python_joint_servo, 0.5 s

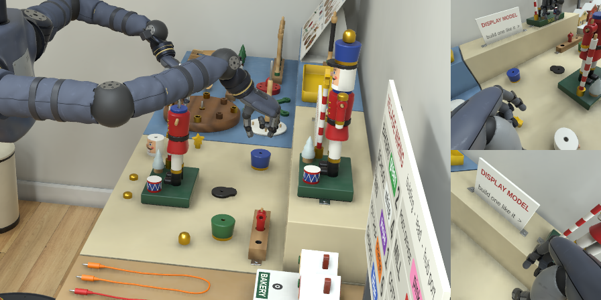R joints 93 16 -86 64 70 -63 47, 710 -21 206, -2 14 -99, 99 14 0, 20, tips 15 22 124, 15 71 125, 6 43 74, -10 40 66, -21 39 59. L joints 69 88 -76 114 109 -44 5, 453 308 141, -14 -42 -90, -95 33 -1, 46, tips 15 -5 124, 15 -88 125, 6 -43 74, -10 -40 66, -22 -39 59. Torso joints 648. Base. Camera 668 -1728 953, -2 90 -42, 100 5 5
right.servo_j([1.621, 0.272, -1.497, 1.115, 1.227, -1.104, 0.814])
right.gripper.move(0.020)
right.move_thumb(0.015, 0.022, 0.124)
right.move_index(0.015, 0.071, 0.125)
right.move_middle(0.006, 0.043, 0.074)
right.move_ring(-0.010, 0.040, 0.066)
right.move_little(-0.021, 0.039, 0.059)
left.servo_j([1.211, 1.536, -1.329, 1.994, 1.908, -0.773, 0.094])
left.gripper.move(0.046)
left.move_thumb(0.015, -0.005, 0.124)
left.move_index(0.015, -0.088, 0.125)
left.move_middle(0.006, -0.043, 0.074)
left.move_ring(-0.010, -0.040, 0.066)
left.move_little(-0.022, -0.039, 0.059)
torso.move(0.648)
base.move(0.000, 0.000, 0.000)

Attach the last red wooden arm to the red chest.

right.servo_j([1.550, 0.504, -1.506, 1.214, 1.186, -1.036, 0.857])
right.gripper.move(0.021)
right.move_middle(0.006, 0.043, 0.075)
right.move_ring(-0.010, 0.040, 0.065)
right.move_little(-0.022, 0.039, 0.059)
left.servo_j([1.209, 1.535, -1.331, 1.993, 1.908, -0.770, 0.092])
left.move_thumb(0.015, -0.004, 0.124)
left.move_index(0.015, -0.089, 0.125)
left.move_ring(-0.010, -0.041, 0.065)
left.move_little(-0.021, -0.039, 0.059)
torso.move(0.650)
